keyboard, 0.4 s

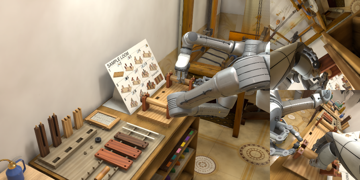R 258 828 1517, 5 100 7, -52 9 -85, 26, tips 15 26 134, 26 68 135, 7 68 135, -11 47 60. L 328 836 1478, -86 3 50, -50 -1 -86, 34, tips 14 -26 134, 25 -76 135, 7 -76 135, -11 -44 71. Base. Camera 1678, -1 51 86, 100 2 0

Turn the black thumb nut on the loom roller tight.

R> x15 L> d1 f1 i37 l22 ring 0 0 1
